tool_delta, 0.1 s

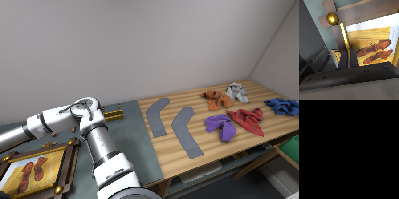R -507 509 74, 3 100 3, -30 -2 96, 9. Base. Camera 1425, 0 64 77, 100 0 0

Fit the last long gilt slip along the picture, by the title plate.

R499500506500503500491 B500500500
